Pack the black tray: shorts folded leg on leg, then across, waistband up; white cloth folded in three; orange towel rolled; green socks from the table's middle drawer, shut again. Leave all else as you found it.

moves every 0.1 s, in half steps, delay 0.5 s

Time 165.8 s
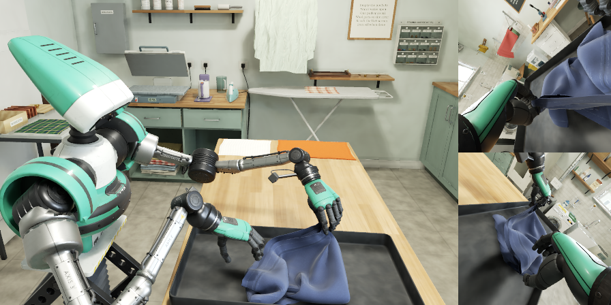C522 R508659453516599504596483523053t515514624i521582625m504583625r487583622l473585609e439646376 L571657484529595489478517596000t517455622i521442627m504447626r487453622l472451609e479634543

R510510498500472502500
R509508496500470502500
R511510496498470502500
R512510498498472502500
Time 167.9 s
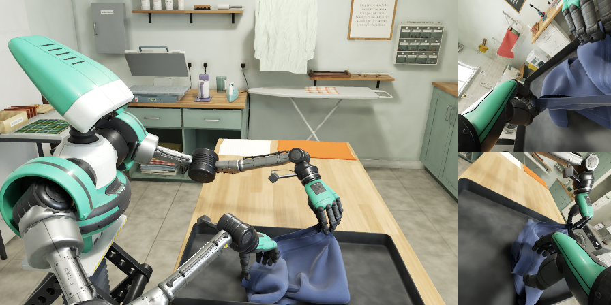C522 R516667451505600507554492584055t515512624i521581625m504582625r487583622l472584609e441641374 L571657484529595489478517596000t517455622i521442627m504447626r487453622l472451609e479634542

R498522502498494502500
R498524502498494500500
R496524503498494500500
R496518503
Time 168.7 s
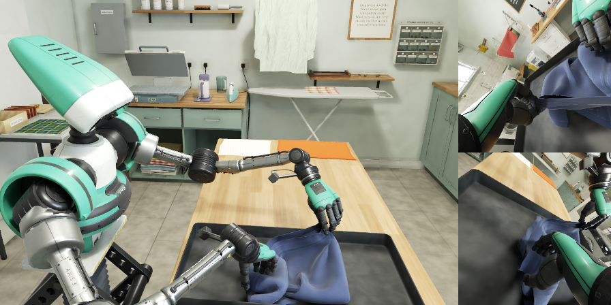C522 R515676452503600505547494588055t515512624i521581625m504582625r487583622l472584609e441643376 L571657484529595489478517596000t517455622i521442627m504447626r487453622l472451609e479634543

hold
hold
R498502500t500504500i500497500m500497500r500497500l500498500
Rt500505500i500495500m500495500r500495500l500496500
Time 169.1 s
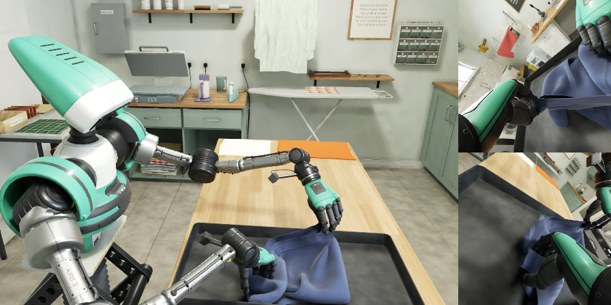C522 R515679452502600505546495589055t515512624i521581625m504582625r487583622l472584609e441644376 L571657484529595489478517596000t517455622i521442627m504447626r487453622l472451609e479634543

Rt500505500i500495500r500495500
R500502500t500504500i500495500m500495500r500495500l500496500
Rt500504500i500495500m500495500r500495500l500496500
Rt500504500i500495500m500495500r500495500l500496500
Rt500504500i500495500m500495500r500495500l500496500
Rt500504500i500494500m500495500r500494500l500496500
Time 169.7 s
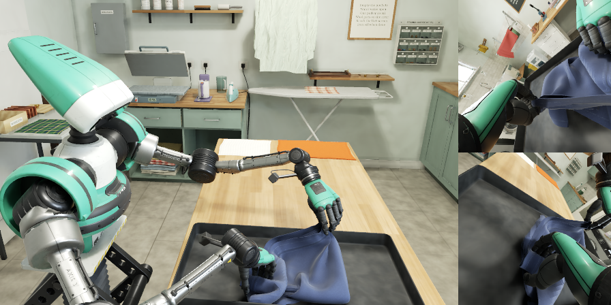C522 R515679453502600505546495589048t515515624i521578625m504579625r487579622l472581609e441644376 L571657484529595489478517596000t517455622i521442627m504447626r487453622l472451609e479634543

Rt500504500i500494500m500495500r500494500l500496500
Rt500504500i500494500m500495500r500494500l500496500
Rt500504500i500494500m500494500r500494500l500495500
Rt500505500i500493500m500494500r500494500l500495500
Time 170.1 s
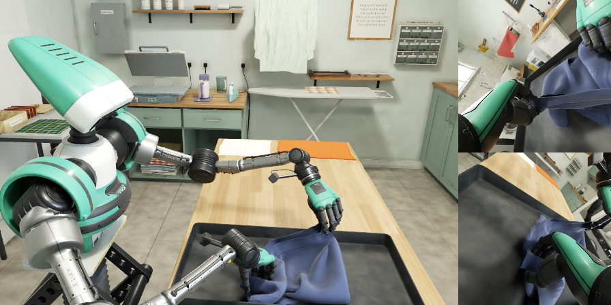C522 R515679453502600505546495589039t515520624i521573626m504574625r487573622l472576609e441644376 L571657484529595489478517596000t517455622i521442627m504447626r487453622l472451609e479634543

Rt500505500i500493500m500494500r500494499l500494500
Rt499506499i500493499m500494499r500493499l501494500
Rt499506499i500492499m500493499r500494499l501494500
Ri500493499m500494499r501494500l500494500
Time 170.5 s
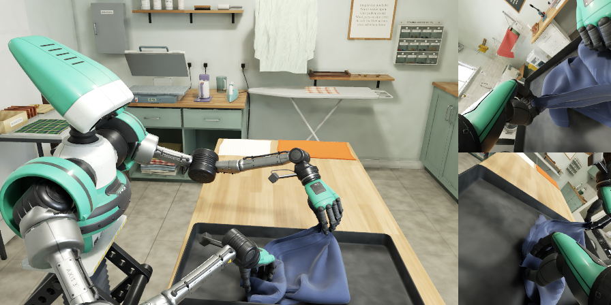C522 R515679453502600505546495589029t515524625i521567626m504568626r487567622l472571609e441644376 L571657484529595489478517596000t517455622i521442627m504447626r487453622l472451609e479634543

Rt500505500i500494500m500494500r501495500l500494500
Rt500506500i500493500m500494500r500494500l500494500
Ri500493499m500494499r500494499l500494500
Rt500503499i500491498m500492499r500493499l500494500
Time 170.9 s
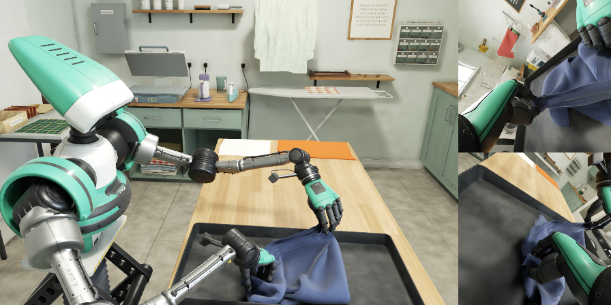C522 R515679453502600505546495589018t515528625i521560626m504562626r487560622l472564610e441644376 L571657484529595489478517596000t517455622i521442627m504447626r487453622l472451609e479634543

Rm500492499r500493499l500494500
Rm500493499
Rt500507499i499498499m500497498l500497499
R500498498t501521495i498492497m500495497r501497499
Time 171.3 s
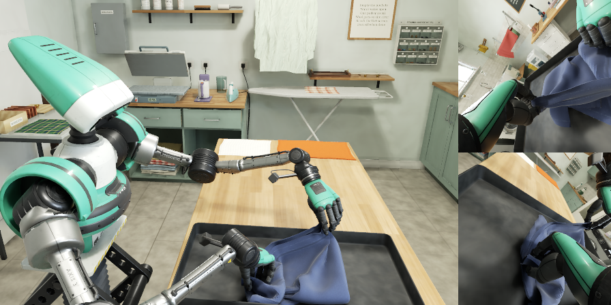C522 R515679453502600505546495589012t515529625i521555627m504558627r487555622l472556610e441644376 L571657484529595489478517596000t517455622i521442627m504447626r487453622l472451609e479634543

R498492498500502500500t503532489i498486494m501492495
R498484500500504500500t504538484i498481491m501489494
R496474501500506500500m501488494
R496468501500508500500
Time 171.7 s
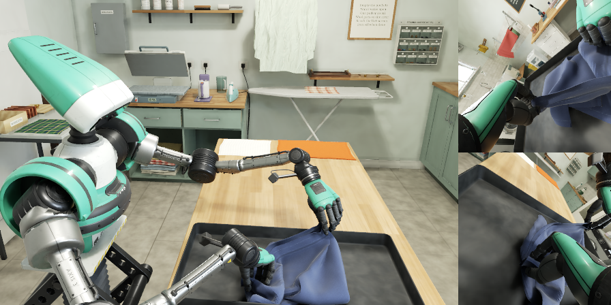C522 R515679453502600505546495589010t515526625i522550625m504552627r487550622l472550610e441644376 L571657484529595489478517596000t517455622i521442627m504447626r487453622l472451609e479634543

R494464499500508500500
R494464501500508500500t503534485i498481491m501487494
R494464501500508500500
R494464501500508500500
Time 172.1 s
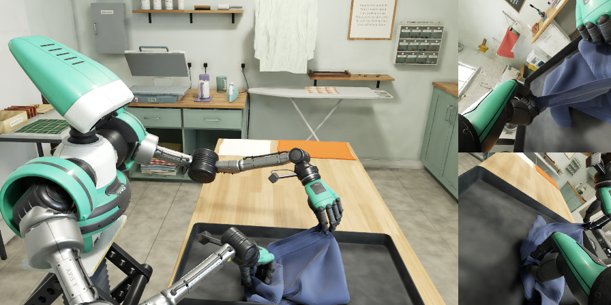C522 R515677453502600505547495588004t516533624i521549625m504553626r487549622l472549609e441643376 L571657484529595489478517596000t517455622i521442627m504447626r487453622l472451609e479634543

R494464501500508500500i498479490
R496466501500508500500
R496472499
R496480499500504500500
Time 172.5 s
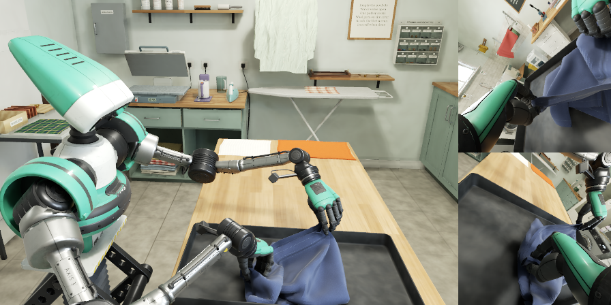C522 R514670453503600504552495585003t516533624i521550626m504553627r487549622l472549609e442641374 L571657484529595489478517596000t517455622i521442627m504447626r487453622l472451609e479634543

R498488500m501486493
hold
Rt503535484
hold
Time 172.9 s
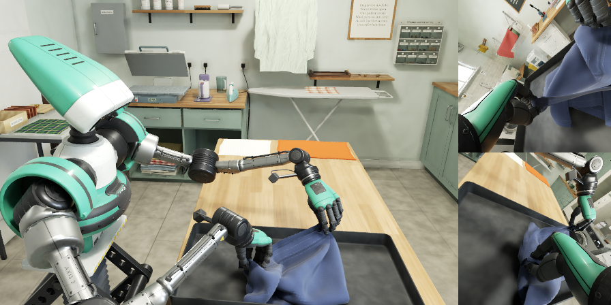C522 R513664453503600504557495582003t516533624i521549625m504553627r487549622l472549609e442639374 L571657484529595489478517596000t517455622i521442627m504447626r487453622l472451609e479634543

hold
R495486505500502500500 L498488498498500500500
R490472512500504500500 L497478496496500499500
R483456519502506498500 L499464492494500499500
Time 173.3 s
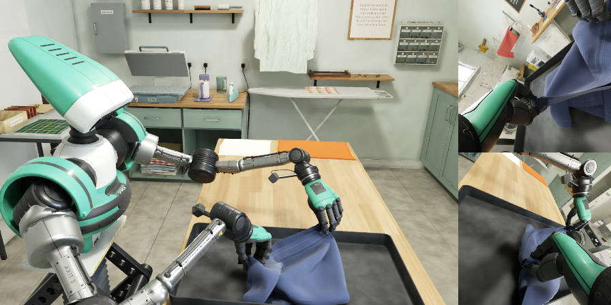C522 R513662453503600505558495582002t516533624i521549625m501551627r487548622l472549609e442639374 L571657484529595489478517596000t517455622i521442627m504447626r487453622l472451609e479634543

R478446524502508498500 L496456491492498501500
R476440525502508498500 L496450489490498502500
R478438524502508500500 L494450491490498502500
R478438524502508500500 L494450491490498500500
R478438526502508498500 L494448491492498500500
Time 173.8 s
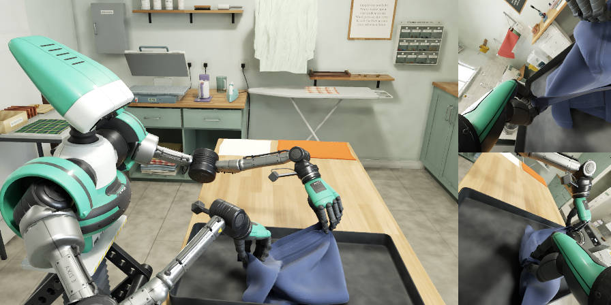C522 R512658454503600505559494581002t515533624i521549625m501552627r487548622l472549609e443638374 L571655484529595488478519596000t517455622i521442627m504447626r487453622l472451609e479634543

R476440525502508498500 L495448493492498501500
R476438525504508497500 L493444493490498502500
R476438523504508497500 L493444493490498502500
R476438523504506497500 L493444493492496501500
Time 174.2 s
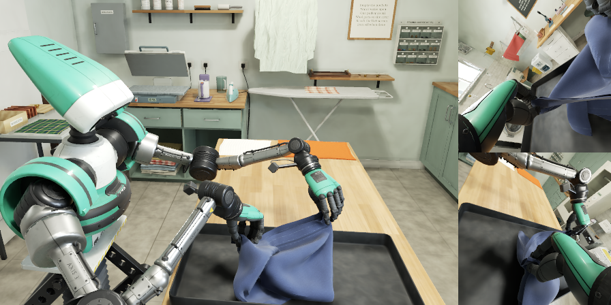C522 R507647459505600506563492577002t515533624i521549625m501551627r487548622l472549609e447635375 L570645481528594482476525594000t517455622i521442627m504447626r487453622l472451609e480631542

R475438521505506495500e522470510 L491442494492496501500
R473438521505506495500 L489442494494496503500
R471438520505506495500 L487438494494496503500
R471436520505506495500 L486438492493496503500
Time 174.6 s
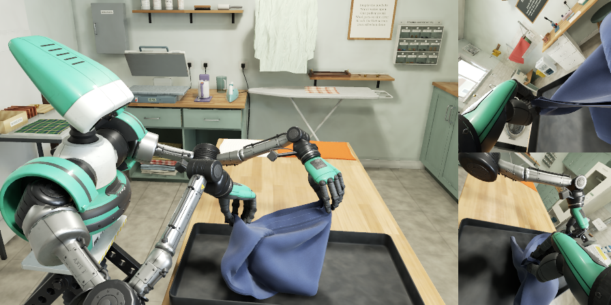C522 R503635464507599508568490573002t515533624i521549625m501552627r487548622l472549609e452631378 L569634479528593476475531592000t517455622i521442627m504447626r487453622l472451609e481629542

R473438519505506495500 L487438494492496501500
R475438521505506495500 L487438494492496501500
R475438521505506493500 L487436496494496503500
R477438520505506493500 L487436496494496503500
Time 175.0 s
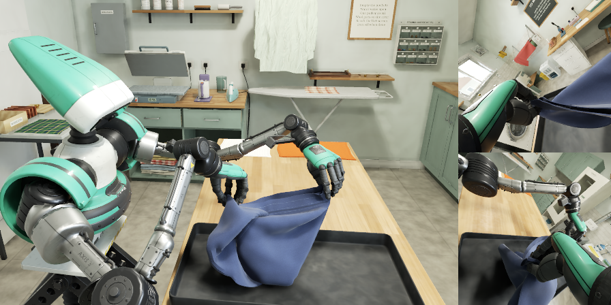C522 R499624468510599510570486570002t515533624i521549625m501552627r487548622l472549609e455627380 L567624478527592473472535590000t517455622i521442627m504447626r487453622l472451609e482626542

R480438522505504495500 L487438498494496503500
R482440526505504495500 L488440500492496501500e503472506
R487440527503502495500 L491440504492494501500
R489440528503500495500 L493442507494494501500
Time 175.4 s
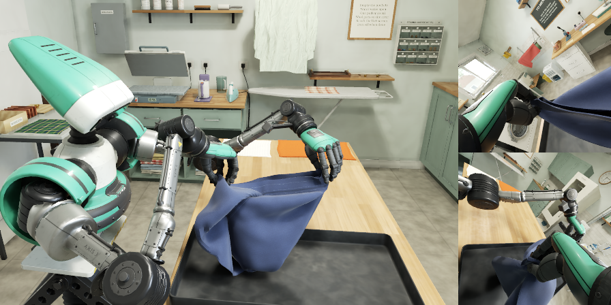C522 R493610473515598514573480566002t515533624i521549625m501552627r487548622l472549609e461619385 L564610476527591468469539587000t517455622i521442627m504447626r487453622l472451609e483621541

R489440528503498495500 L494442511494494503500
R489442530505498495500 L495442515494494501500
R490442532 L493442520494494501500
R492442534503498495500 L495442525496494501500
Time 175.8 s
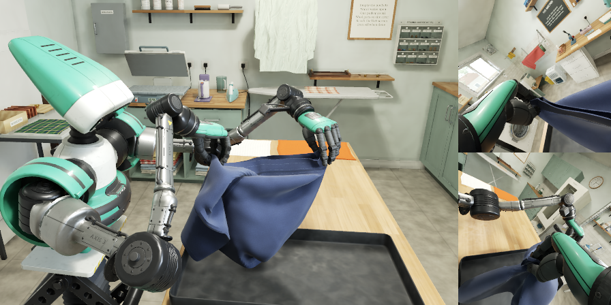C522 R490598477520597517574474562002t515533624i521549625m501552627r487548622l472549609e466611390 L562598476526590465466542584000t517455622i521442627m504447626r487453622l472451609e484615542

R492442536503498495500 L495440529496494501500
R492442536505498495500 L496442533494494501500
R493442538503498495500 L496444535494494501500
R495442540503498495500 L497444539494494501500i498524490
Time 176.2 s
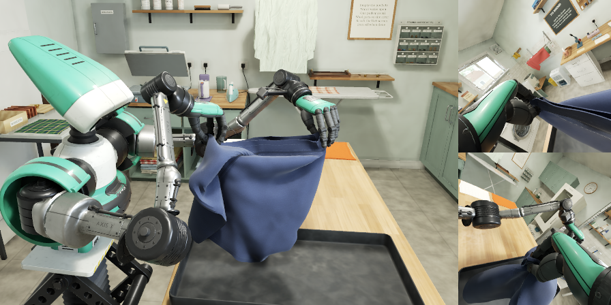C522 R488586484522596519572471562002t515534624i521549625m501552627r487548622l472549609e469602397 L561586478526589463462545581000t517455622i521442627m504447626r487453622l472451609e484609542

R498444541503498495500e492444524 L498442541496494501500
R498446541505498495500e487440517 L500446543496494503500
R500456533e484450503 L500456535496496503500
R498468523504498497500e484456501 L498466523496496501500
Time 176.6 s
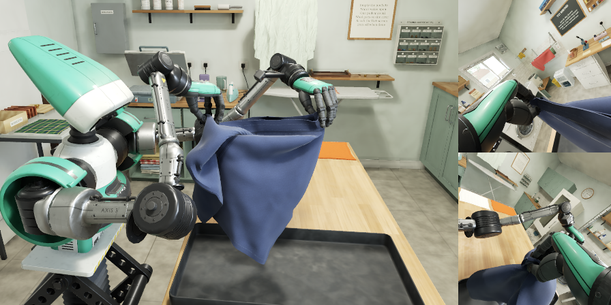C522 R487575491524594522571467563002t515534624i521549625m501552627r487548622l472549609e471593405 L560574485527588460458548577000t517455622i521442627m504447626r487453622l472451609e484602544

R500484510 L498486513
hold
hold
hold
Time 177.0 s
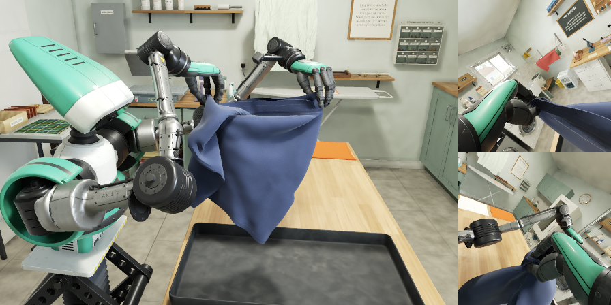C522 R487564499527593524569464563002t515534624i521550625m501552627r487548622l472549609e469582410 L560564493527587459454549574000t517455622i522443627m504447626r487453622l472451609e483593545

L500500498
hold
hold
hold
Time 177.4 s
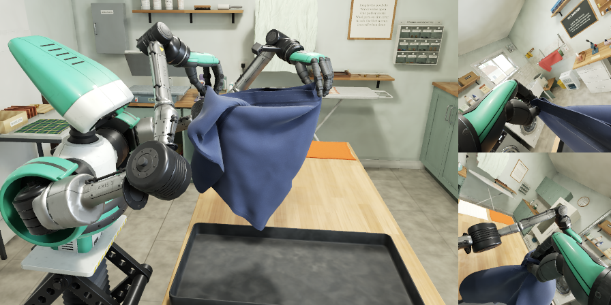C522 R487561502527593525568463563002t515534624i521550625m501552627r487548622l472549609e468579409 L559560495527586458453550573000t517455622i522443627m504447626r487453622l472451609e483592546

hold
E501499
E514488
E540466
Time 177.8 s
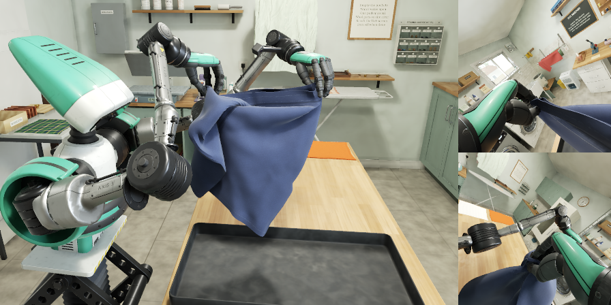C522 R487561502527593525568463563002t515534624i521550625m501552627r487548622l472549609e468579409 L560561495527587458453550573000t517455622i522443627m504447626r487453622l472451609e483593546

E566443
E578432
E567442
hold
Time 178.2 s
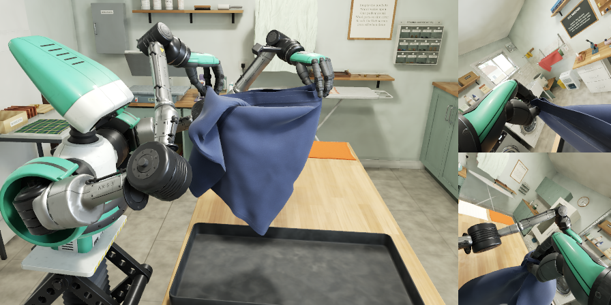C522 R487561501527593525568463563002t515534624i521550625m501552627r487548622l472549609e468579409 L560561495527587458453550573000t517455622i522443627m504447626r487453622l472451609e483593546

hold
hold
hold
hold
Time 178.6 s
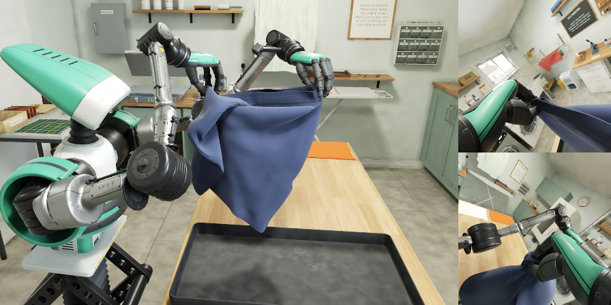C522 R487561501527593525568463563002t515534624i521550625m501552627r487548622l472549609e468579409 L560561495527587458453550573000t517455622i522443627m504447626r487453622l472451609e483593546

hold
hold
hold
hold
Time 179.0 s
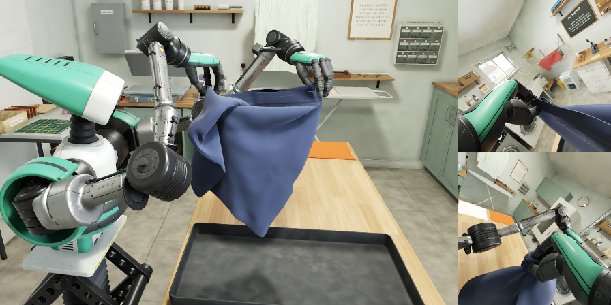C522 R487561501527593525568463563002t515534624i521550625m501552627r487548622l472549609e468579409 L560561495527587458453550573000t517455622i522443627m504447626r487453622l472451609e483593546

hold
hold
hold
hold
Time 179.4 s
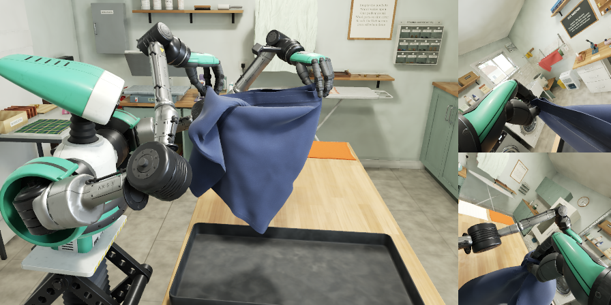C522 R487561501527593525568463563002t515534624i521550625m501552627r487548622l472549609e468579409 L560561495527587458453550573000t517455622i522443627m504447626r487453622l472451609e483593546

hold
hold
hold
E498502
